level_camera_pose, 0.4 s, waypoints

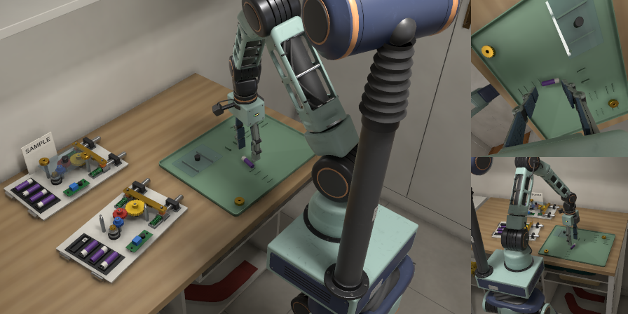R 39 1000 1235, 6 100 4, -57 0 82, 60. Base. Camera 1068, 0 64 77, 100 0 0
R510750559506600504443500582060 B500500500

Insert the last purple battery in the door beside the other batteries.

R509758560506600504444500583060
